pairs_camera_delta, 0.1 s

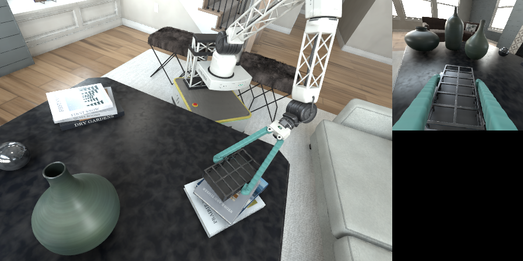R 147 190 845, -74 67 -2, -58 -64 50, 151. Camera 1286, 16 -70 -70

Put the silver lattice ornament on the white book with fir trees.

position x=-12 y=-9 z=+1 rotation rx=+0.2 ry=+0.2 rz=-0.3 grip=-9
